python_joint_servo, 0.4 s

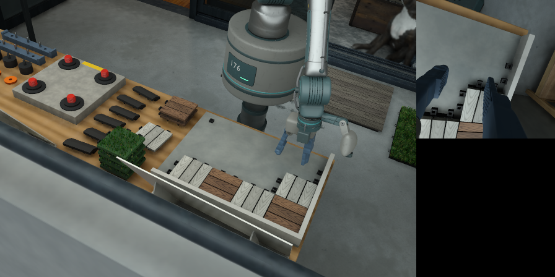R joints -49 47 96 12 35 23, 402 466 80, -6 11 -99, -27 95 12, 66. Torso joints 282. Base. Camera 1240 804 919, -55 -48 -68, -71 70 8
arm.servo_j([-0.847, 0.827, 1.671, 0.211, 0.610, 0.398])
arm.gripper.move(0.066)
torso.move(0.282)
base.move(0.000, 0.000, 0.000)

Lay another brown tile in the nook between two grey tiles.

arm.servo_j([-0.711, 0.713, 1.910, 0.231, 0.510, 0.219])
